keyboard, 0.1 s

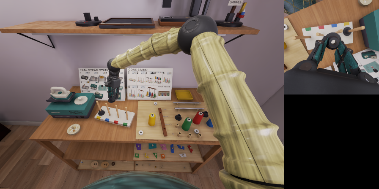R -212 537 592, -16 97 -19, -77 0 64, 32. Base. Camera 743, 0 66 75, 100 0 0

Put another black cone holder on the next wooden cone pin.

> a4 s2 x11
